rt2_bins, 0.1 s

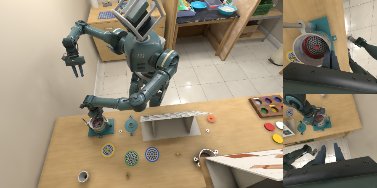R 411 -256 321, 36 35 -87, 70 -71 1, 26. L 505 -35 108, 0 1 -100, -96 -29 0, 3. Base. Camera 615 490 983, -41 -38 -83, -62 79 -6

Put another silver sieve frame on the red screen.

0 128 128 128 128 128 128 194 128 128 128 128 128 128 255 128 128 128
